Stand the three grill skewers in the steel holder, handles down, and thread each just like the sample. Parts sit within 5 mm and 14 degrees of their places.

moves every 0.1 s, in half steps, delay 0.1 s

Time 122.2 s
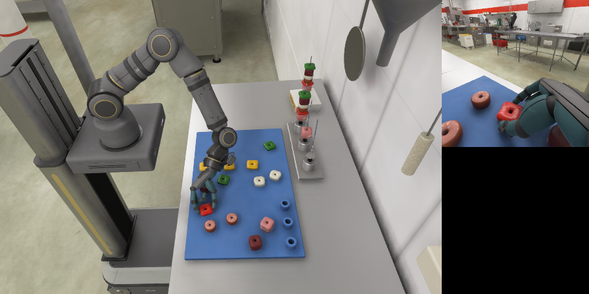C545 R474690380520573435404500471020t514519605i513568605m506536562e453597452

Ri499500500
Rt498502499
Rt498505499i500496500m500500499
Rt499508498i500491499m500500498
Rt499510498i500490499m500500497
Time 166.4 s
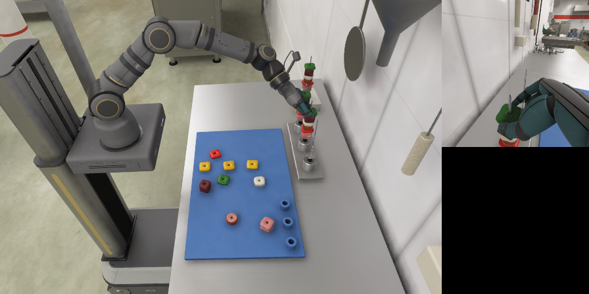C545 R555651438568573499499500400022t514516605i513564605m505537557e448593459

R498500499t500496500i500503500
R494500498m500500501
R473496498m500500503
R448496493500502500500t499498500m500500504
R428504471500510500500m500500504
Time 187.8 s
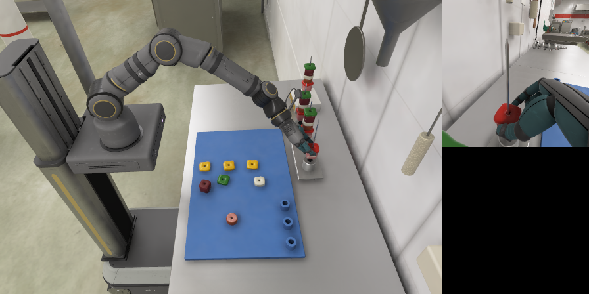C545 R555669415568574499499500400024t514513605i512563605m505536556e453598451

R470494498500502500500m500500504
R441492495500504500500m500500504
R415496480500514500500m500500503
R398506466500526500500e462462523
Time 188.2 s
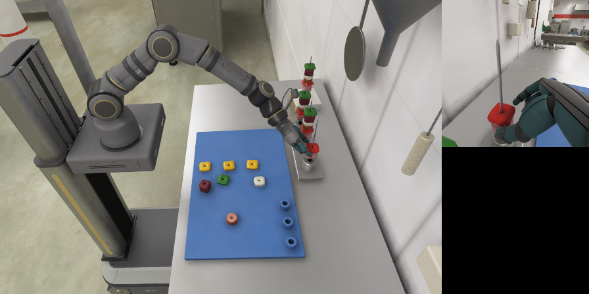C545 R550668415568574499498500400029t513510605i512568605m505536560e451595452

R392516451500536500500e470472520
R393520441500544500500m500500501e478482513
R394522437500548500500
R394522434500548500500
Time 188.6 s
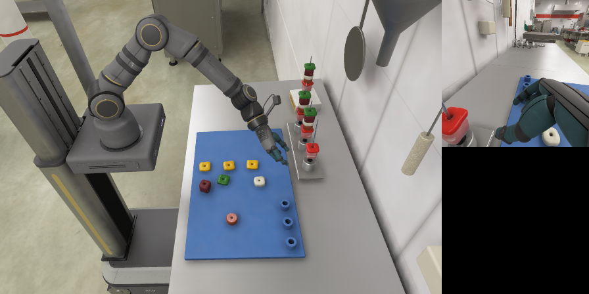C545 R532670408567573487480500402029t513510605i512568605m505536562e445589456

R395522435499548502500
R394522434499548502500
R396524433500550500500
R396524433500548500500
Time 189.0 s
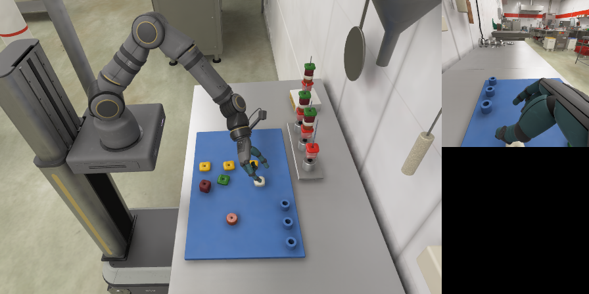C545 R514674396560573468453500412029t513510605i512568605m505536562e444587455

R398524435500548500500
R400522436502546501500e509506486
R413518445502542501500e509506486
R430514456500534500500
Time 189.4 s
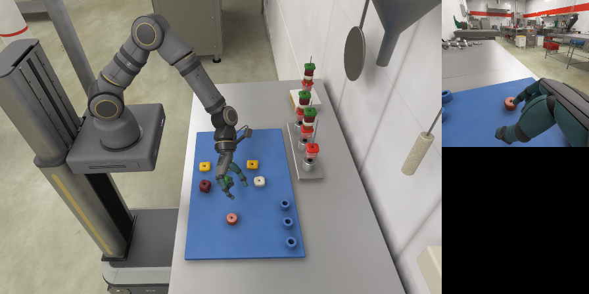C545 R495678384549573452430501429029t513510605i512568605m505536562e445588452

R458508472
R480504486500510500500
hold
R500500500
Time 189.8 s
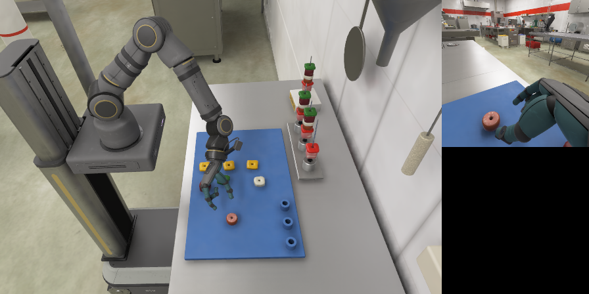C545 R486680377541573445420501440029t513510605i512568605m505536562e446588451

hold
hold
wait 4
R512510486i501499500
R522522471499498502500t500505499i501495499m500500499
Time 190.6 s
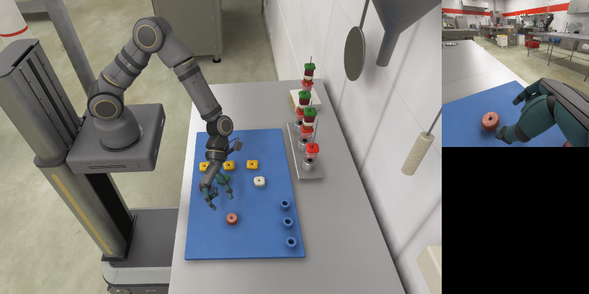C545 R486680377541573445420501441029t513510605i512568605m505536562e446588451

R531534461t500502500i500498500m500501500
R528540461t500502500i500498500
R520538470t500506500i500494500m500500499
R514536480t500502500i500498500m500499500
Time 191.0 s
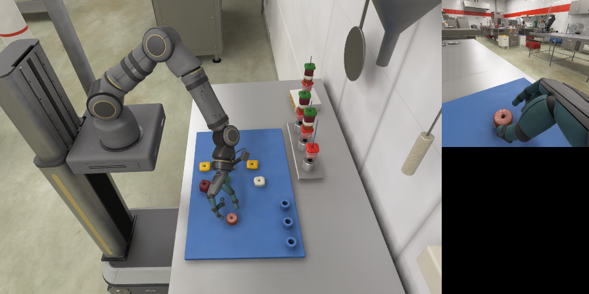C545 R490686371541573445420500440026t513513605i513565605m505537562e451594448

R508524491t499500500i500501500
Rm500500501
hold
Rt500499500
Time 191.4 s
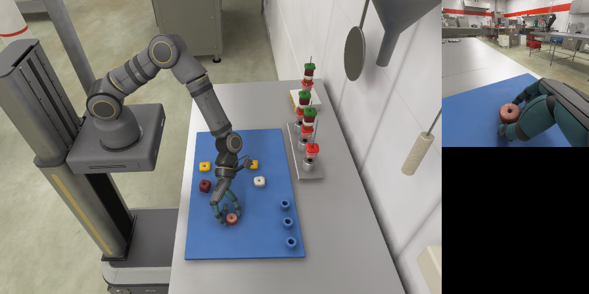C545 R492690370541573445420500440024t512514605i513565605m505536563e454599447

hold
Rt500504500i499498500
Rt500506500i500496500
Ri500496500
Rt500505500i500495500
Rt500505500i500496500
Rt500501500i500500501
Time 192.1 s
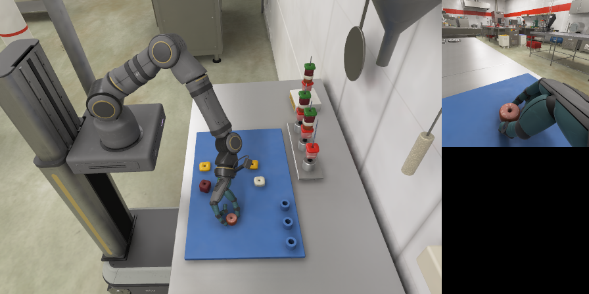C545 R492690370541573445420500440018t513519605i513561605m505537563e454599447

Rt500504499i500496499m500500499
Rt501508498i501492498m500500497
R501496498
R504472501502498501500t501509498i501491498m500500497
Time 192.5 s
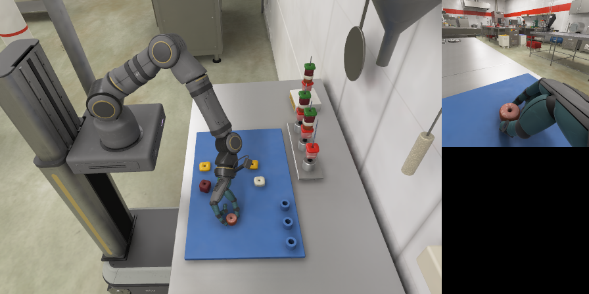C545 R492690370541573445420500440016t513520605i513560605m505537562e454599447

R509446508502496501500m500500497
R529424525500486500500
R552420544500474500500m500500497
R569420558500466500500
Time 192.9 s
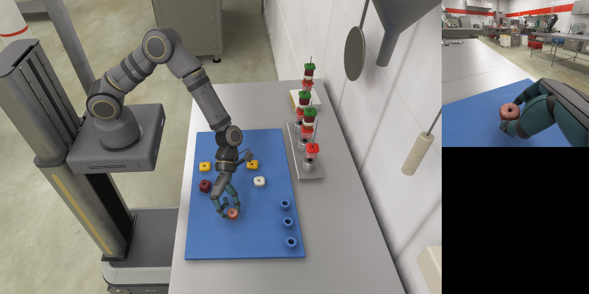C545 R493683371542573447422500438014t513521604i513559605m505537558e450593447

R576424565500462500500
R578424566500460500500m500500498
R578426566500460500500
R579426567500460500500e467474514
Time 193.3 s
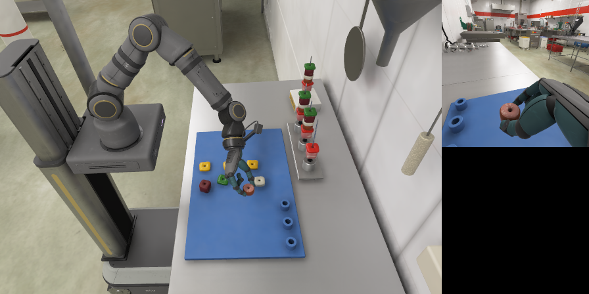C545 R506669382553574457437500422014t513521604i513559605m505537556e443585449

R578426566498460499500m500501498
R581426566498460499500
R579426564501460498500
R581426566501460498500
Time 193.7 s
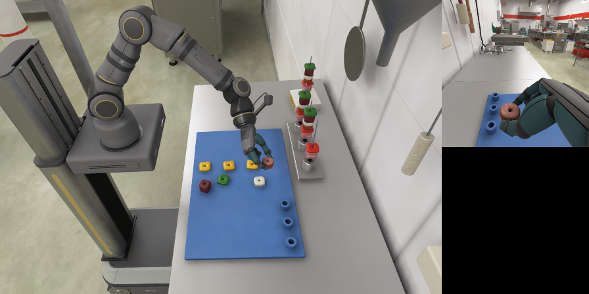C545 R520656395561573471458499409014t513521604i513559605m505537553e437581451

R579424564501460498500
R581426566500460500500
R578426563500462500500
R569436555500466500500
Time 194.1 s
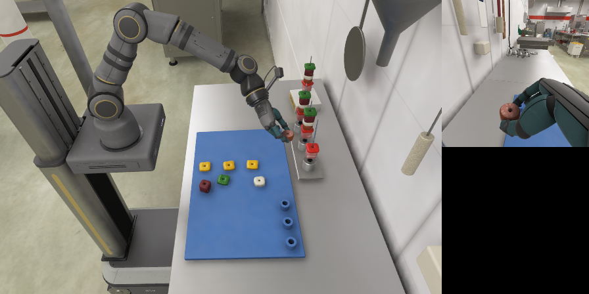C545 R534643407567573487481500402015t513521604i513559605m505538553e435580450

R553450542501472498500
R532470524
R515486510
hold
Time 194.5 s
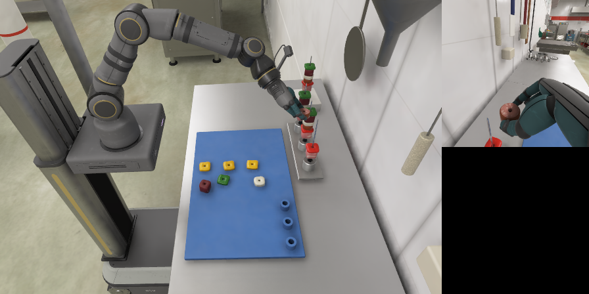C545 R545634416568573499498500400015t513521604i513559605m505538553e436580449

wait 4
R500500497
hold
hold
R520502498
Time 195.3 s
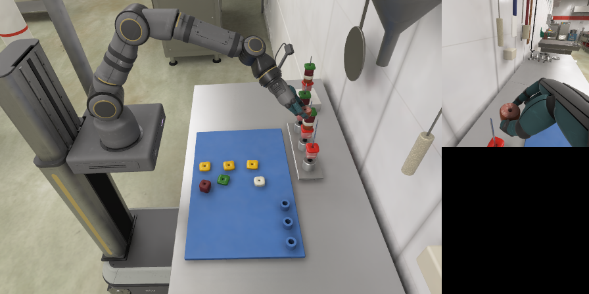C545 R545633416568573499499500400015t513521604i513559605m505538553e436580449

R541504498
R555510500
R552514500t499507498
R535518498
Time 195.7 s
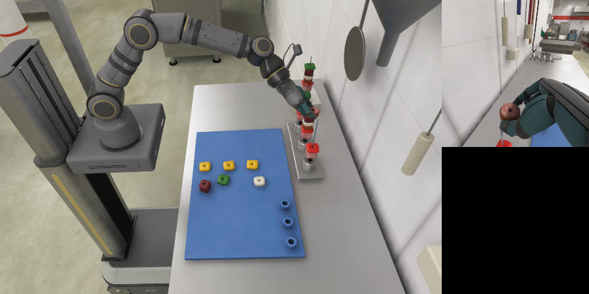C545 R552634416568573499498500400015t513521604i513559605m505538553e441584448

R517520499
R504524498
R498532499
R498550499t502508499
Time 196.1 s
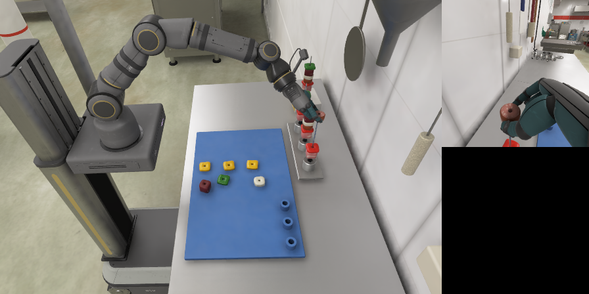C545 R555638416568573499498500400015t511521604i513559605m505538553e445588448

R498568499
R500582500e520524520
R500586500
R500588497
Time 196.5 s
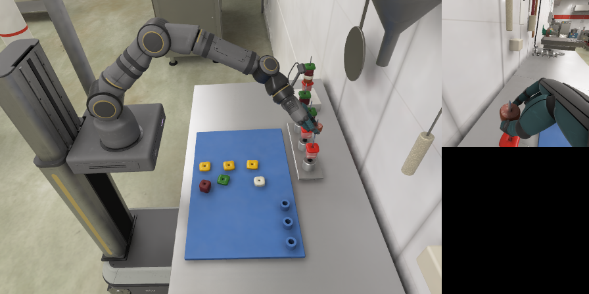C545 R555650416568573499499500400015t512521604i513559605m505538553e448590450

R500584497
R500566497
R500542500
R498520499
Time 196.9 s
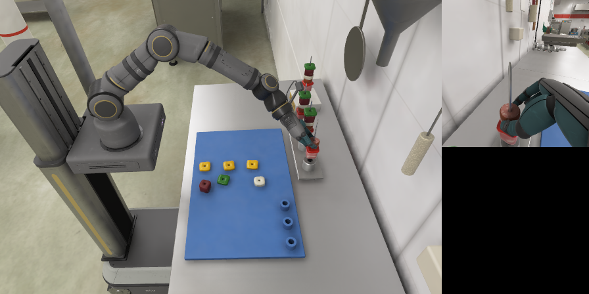C545 R555664416568573499499500400015t512521604i513559605m505538553e452596453

R498506499
hold
hold
hold
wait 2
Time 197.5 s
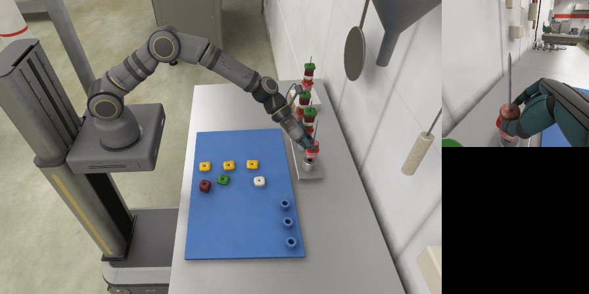C545 R555665416568573499499500400015t512521604i513559605m505538553e452597453

R500498500
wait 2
Rt501504499i501496499
R501500498t499500500i500499500
Rt500499500i500501500
Rt500498500i500502500
R498500499t500498500i500502500
